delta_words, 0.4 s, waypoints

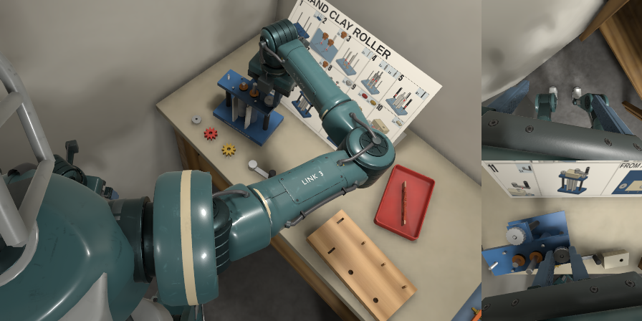R 96 821 583, 1 100 0, 82 -1 -57, 26. L -349 959 378, 2 99 17, 99 1 -13, 110. Base. Camera 981, 3 89 45, 100 -3 0

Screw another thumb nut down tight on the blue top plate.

R left 1 near 1 tipaway 1 cw 52 close 3 L right 0 B500500500
